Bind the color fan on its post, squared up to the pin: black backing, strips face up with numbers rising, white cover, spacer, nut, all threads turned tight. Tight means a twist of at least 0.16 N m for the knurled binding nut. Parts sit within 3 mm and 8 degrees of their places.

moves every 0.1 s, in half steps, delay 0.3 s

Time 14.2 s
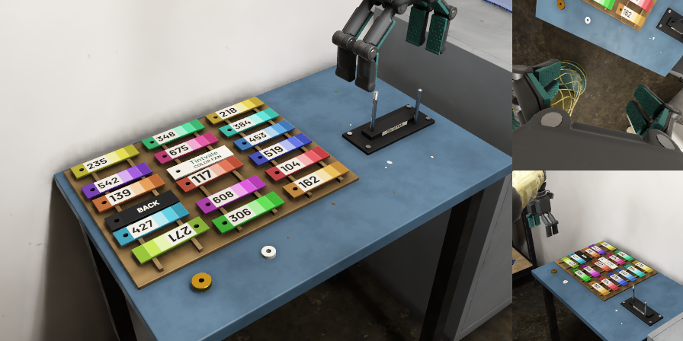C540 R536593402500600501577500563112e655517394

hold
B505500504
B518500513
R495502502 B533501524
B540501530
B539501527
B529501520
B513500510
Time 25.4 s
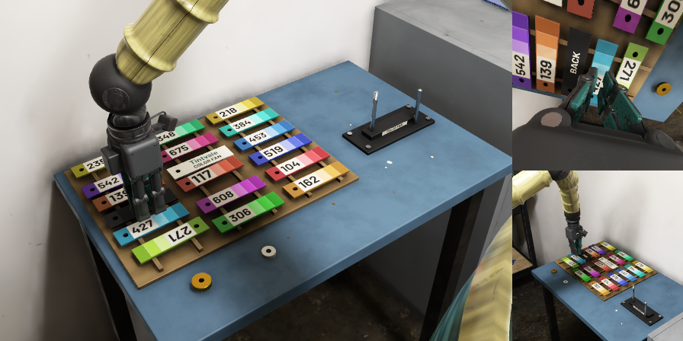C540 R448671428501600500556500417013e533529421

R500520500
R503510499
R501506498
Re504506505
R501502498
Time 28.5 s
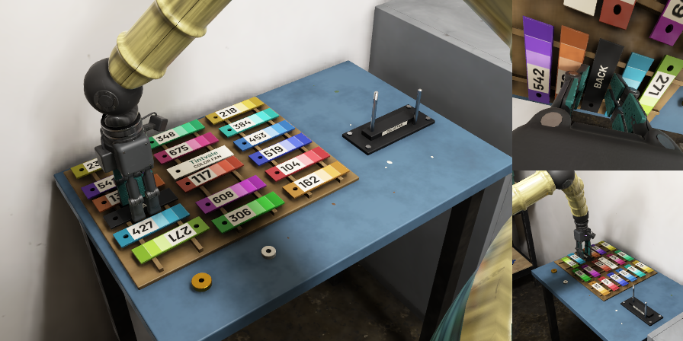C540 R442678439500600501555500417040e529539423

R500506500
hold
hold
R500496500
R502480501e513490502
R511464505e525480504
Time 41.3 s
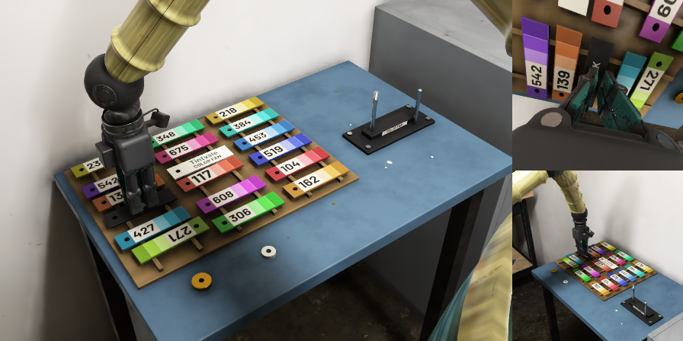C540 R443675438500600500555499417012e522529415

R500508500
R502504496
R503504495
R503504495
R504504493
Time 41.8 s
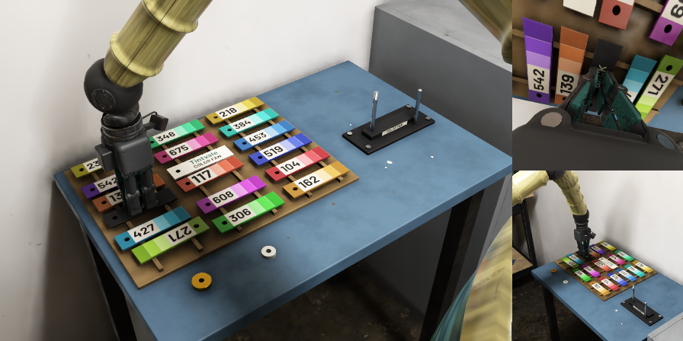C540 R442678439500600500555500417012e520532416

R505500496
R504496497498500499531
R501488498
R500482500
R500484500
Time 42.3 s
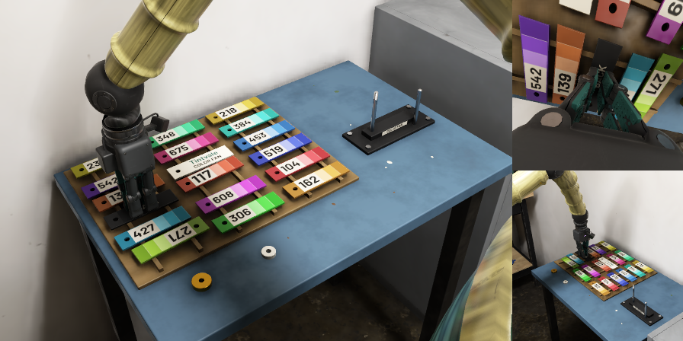C540 R442678438500600500555500417012e520531415

R500488500
hold
hold
hold
R498506499e500508504
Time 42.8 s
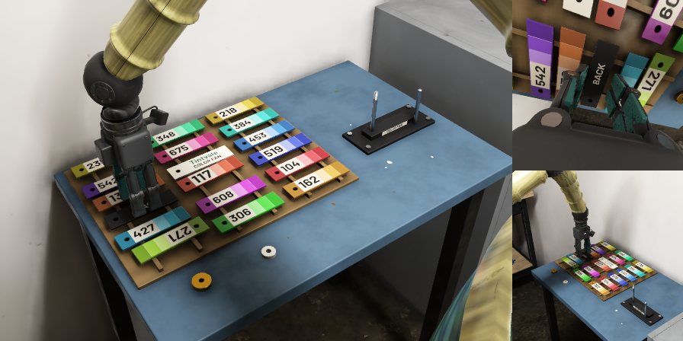C540 R442674438500600500555500417043e522529415

R498516499e497514505
R500520500e494514504
R499518497e493512501
R499512497e496508500
R500506500e497504501
R500502500e500500500
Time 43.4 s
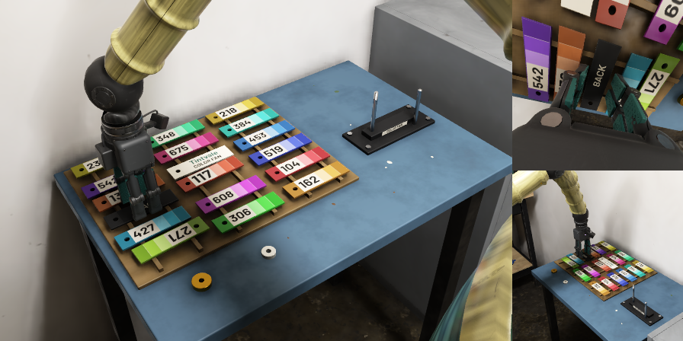C540 R442677438500600500555499416043e521531416

hold
hold
hold
R500500500500502500487
hold
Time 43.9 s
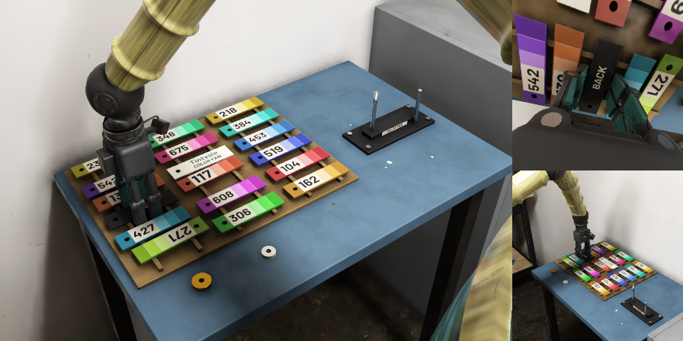C540 R442679438500600500555500417043e520533416

hold
hold
R500496500
R502482501
R506466501
R520456508e530470502
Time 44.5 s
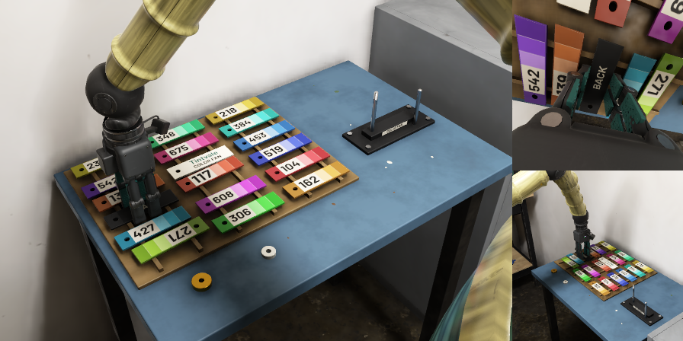C540 R442679438500600500554500416035e520533416

R538458517e545470509
R561466531e559472517
R581476539e570474520
R588478543500498500500e577478521
R590478544e579480520
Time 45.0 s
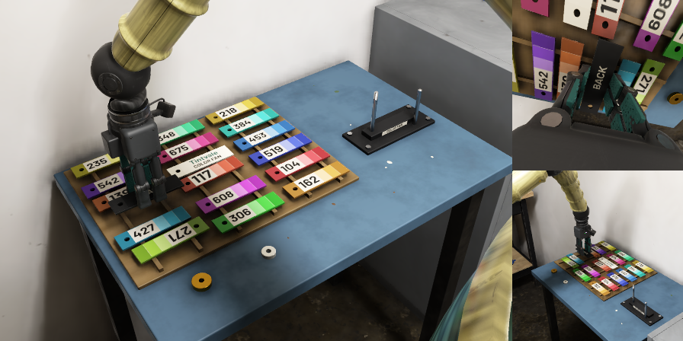C540 R447671440500600500554500416035e527526416

R592478545e581480517
R591478546e580482514
R592478545e581486512
R592478545e582488511
R592478545e584490507
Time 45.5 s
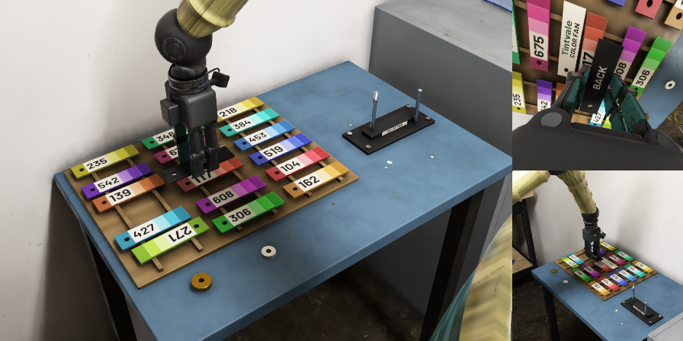C540 R471664452500600500555500417035e548519422

R589478546e583492504
R590476544501498498500e583496504
R590476544
R592478545
R592478545e582502497
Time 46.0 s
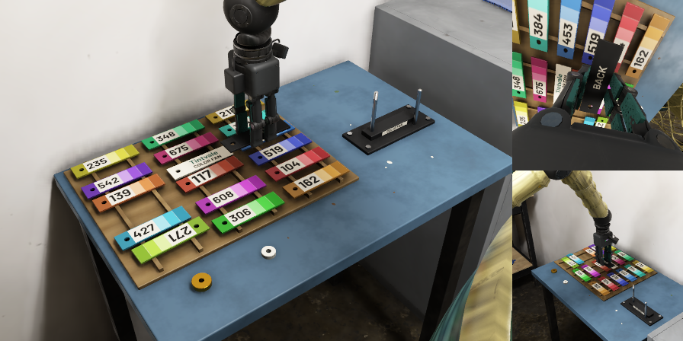C540 R497659465500600500555500417035e572516424

R589478546e585508496
R591482546500498500500
R591486546
R591490546e571514493
R592496545e568520494
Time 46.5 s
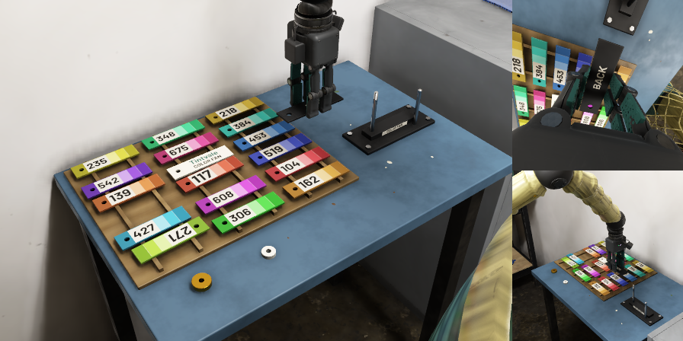C540 R522653478500600500556500417035e596516424

R593500546e564522494
R587500545e557522493
R577502539e547522495
R560508528
R537512519
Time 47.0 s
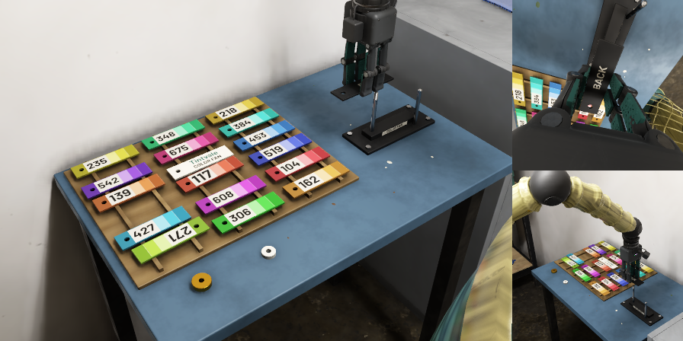C540 R548651491500600500557500418035e617521422

R518510509
R504508502
hold
R496498495
hold
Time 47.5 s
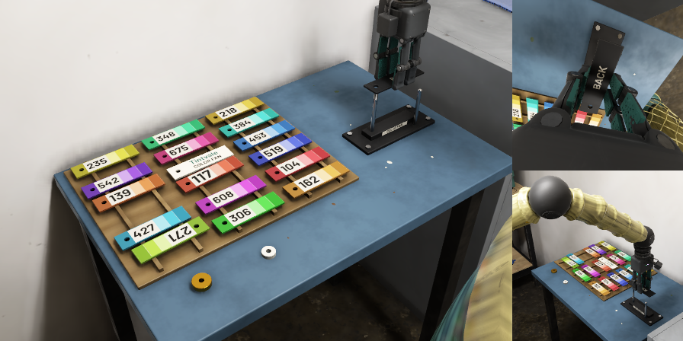C540 R563654498500600500556500417035e625526422

hold
hold
hold
R503508499
R503516499
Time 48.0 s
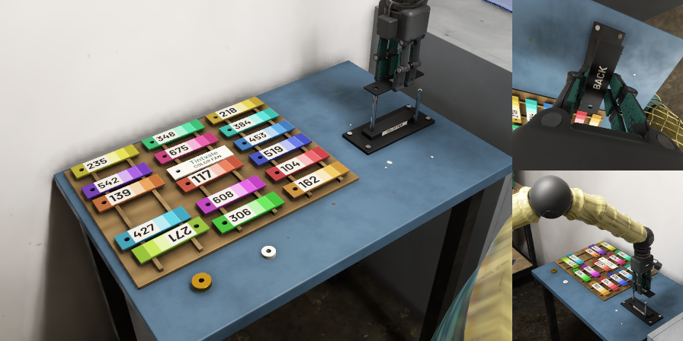C540 R563654498500600500556500417035e624526422

R501532498e499520511
R499550497
R498570499
R496582498e478542525
R497574496502502501500e485542521
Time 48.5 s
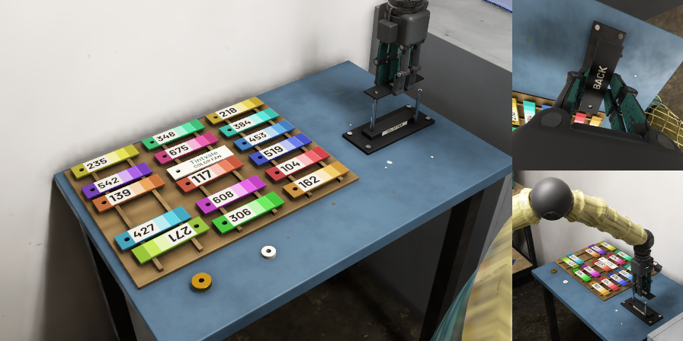C540 R563658498500600500556500417035e624528423

R500556496501504503500
R500528496
R497510496500502500500
R497502496
hold
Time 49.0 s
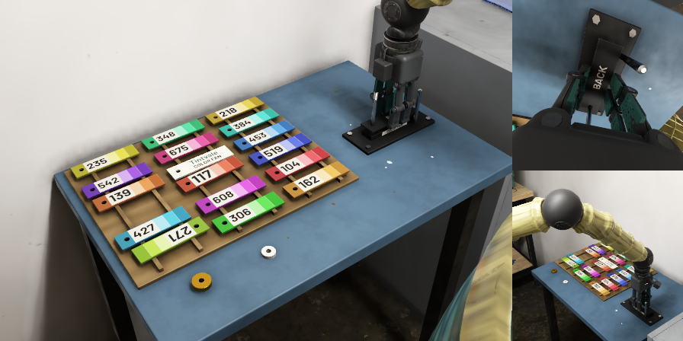C540 R563677498500600500555500417035e619538429

hold
R501498498500500500500
hold
hold
hold
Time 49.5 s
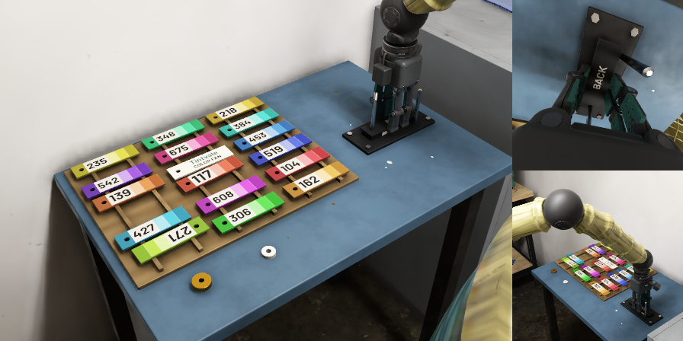C540 R563679498501600500555500416035e618538429

R498498499500500500510
R498498499500500500508
R496500498
hold
R499498497
R499496497
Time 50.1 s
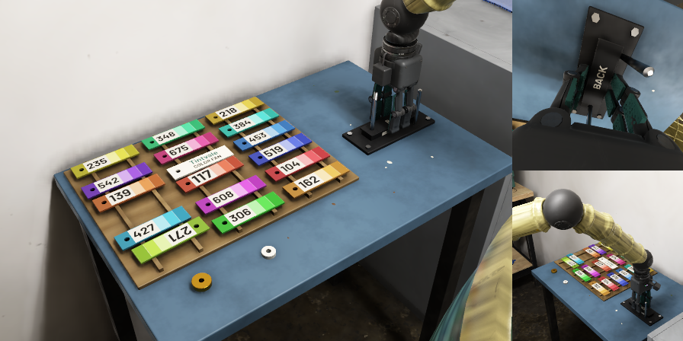C540 R563679498501600500555500416045e618538429

R499494497
R498478499
R500456500
R498428499e524468479
R497406496
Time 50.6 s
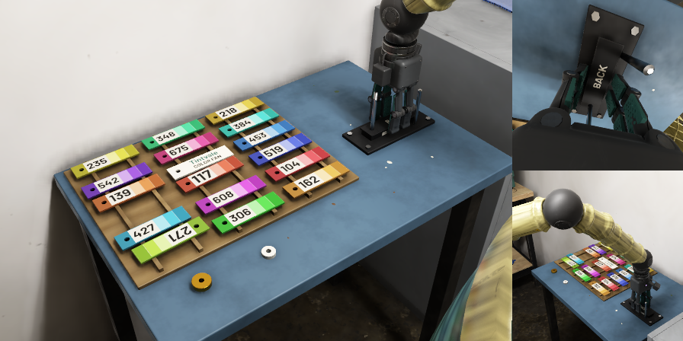C540 R563678498501600500555500416044e618538429

R491406491
R480418487e509458478
R459450475498500499500
R439482462
R425508453e451482508
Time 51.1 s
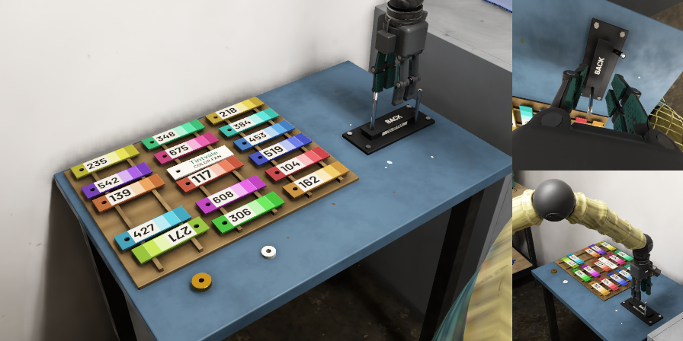C540 R562659497500600501555501416044e623527423

R418522449e444490512
R416528446e435490512
R416528446e429490511
R414526445e427492510
R414526445e426494509
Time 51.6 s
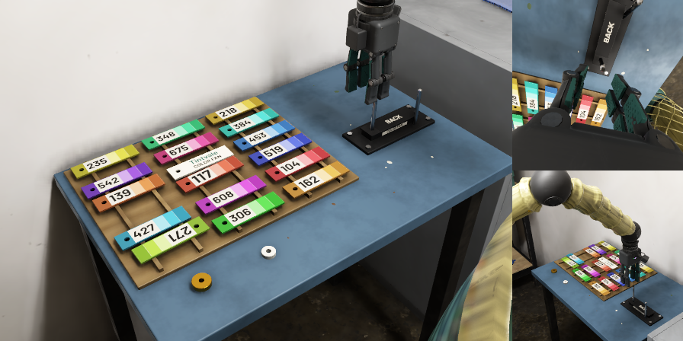C540 R545655487501600500555500416044e613521423

R419530447e423500510
R422538451e421506509
R443544462e436514510
R469546477e458522512
R487532491
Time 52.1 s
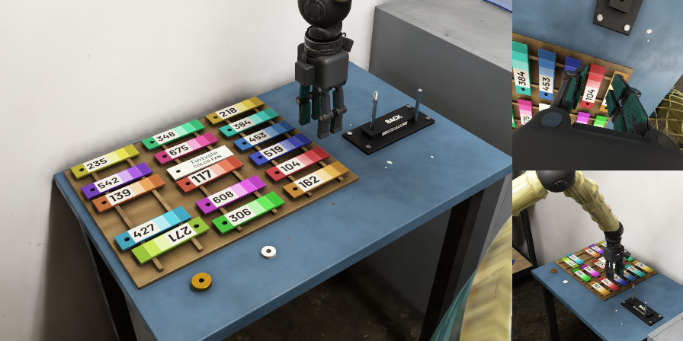C540 R522663472501600500555500416044e591519426

R496518498
R500506500
hold
hold
hold
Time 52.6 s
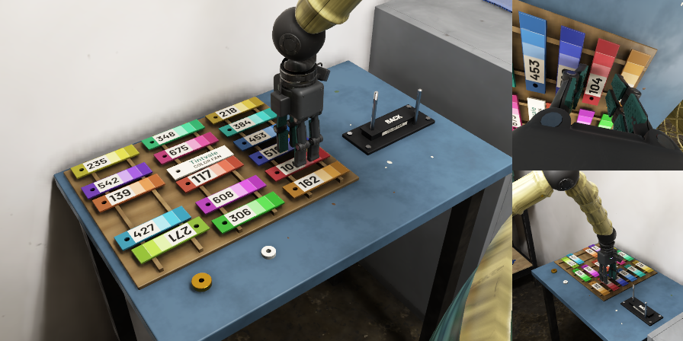C540 R513673467500600500555500416044e580523428

hold
R501500498
hold
hold
hold
R500508500
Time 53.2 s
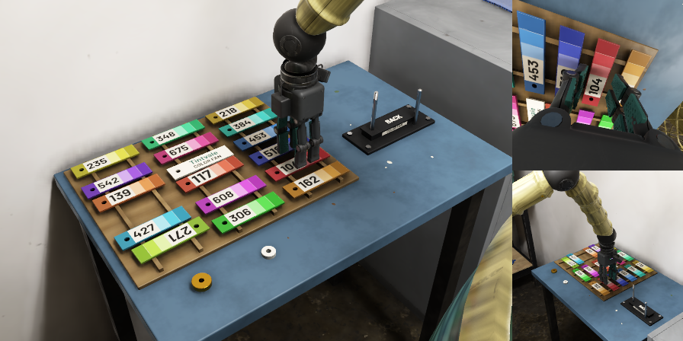C540 R513674467500600500555500416044e580523428

R503516499
R503520499
R500518500
R498514499
R499508497
hold
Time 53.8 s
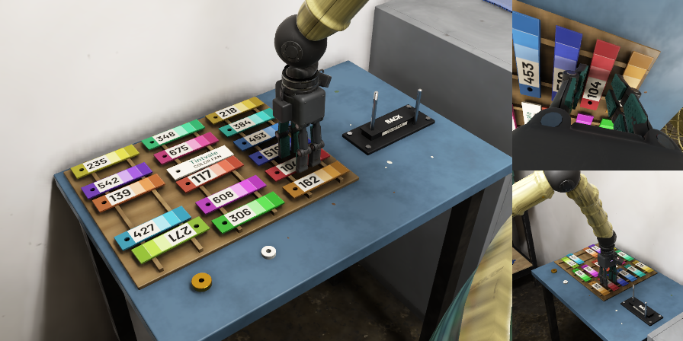C540 R514677467500600500555500416044e579525429

hold
hold
R500500500500500500487
hold
hold
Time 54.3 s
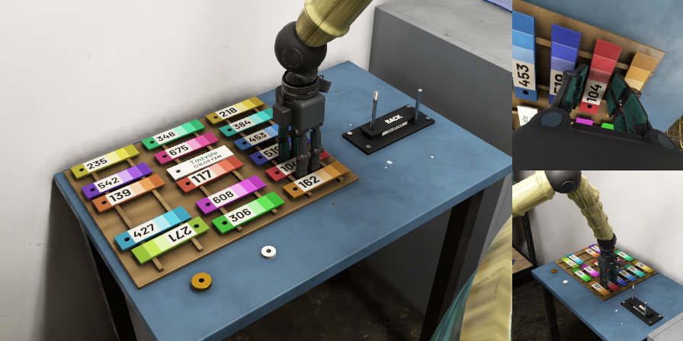C540 R514679467500600500555500416044e577526430

R498498499
R498488499e509498500
R500472500500500500494e516488495
R509454505e528476490
R523438512e546470485
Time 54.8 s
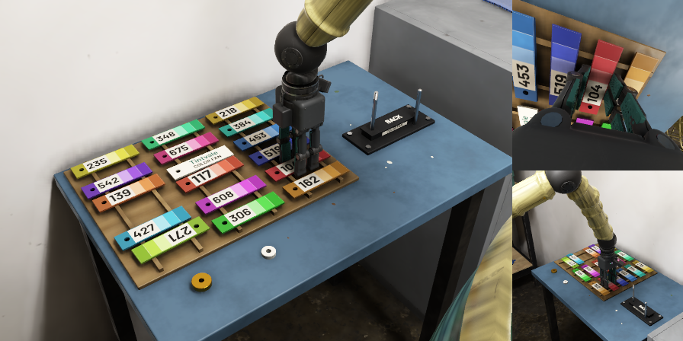C540 R514679467500600500555500416036e577526430

R538430522e563470483
R552430531e573476481
R560434540500498500500e577482481
R566438543e576488483
R573452546499498497500e573496485
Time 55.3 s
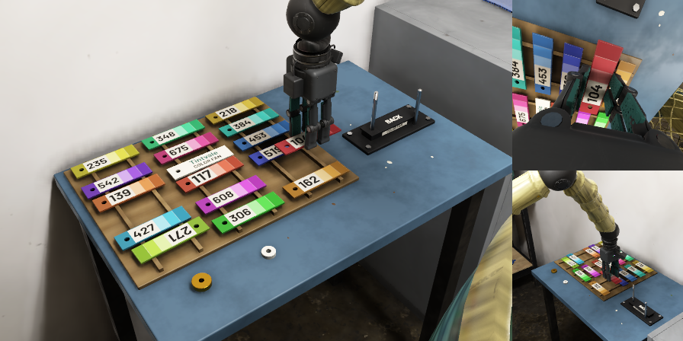C540 R520664471500600500555500416035e588520427

R578468549e568508490
R583484554e562516493
R584494556e556522495
R583502554501498498500e551524497
R576502548e547524497
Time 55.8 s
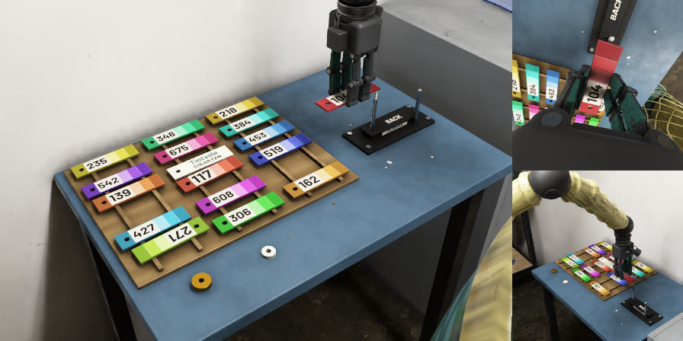C540 R540651484500600499556500417035e610518422

R563506539
R542510528
R523512516
R509510505
R501506498502500501500
